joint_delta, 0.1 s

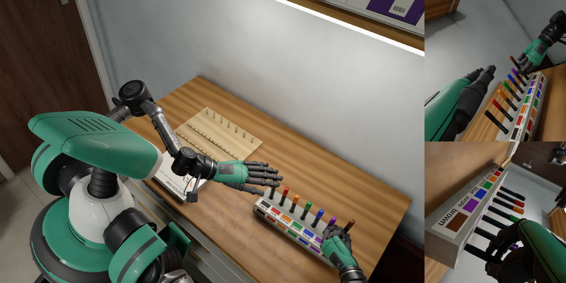R joints 148 103 -128 86 158 -60 -163, 561 -495 108, 96 12 -27, -12 99 0, 8, tips 15 35 124, 24 58 126, 5 57 124, -10 43 56, -22 41 51. L joints 121 8 -83 115 43 -66 74, 429 -232 184, 33 -34 -88, -60 65 -47, 30, tips 55 -104 74, 26 -144 97, 5 -154 102, -18 -145 97, -40 -123 85. Torso joints 104. Base. Camera -3 -497 970, 48 46 -75, 71 -71 2

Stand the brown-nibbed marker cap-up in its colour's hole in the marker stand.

R497497476494519506470492t501515495i499495498m500492496r500500500l500500500 L500500500500500500500501t500500500i500500500m500500500r500500500l500500500 B500500500
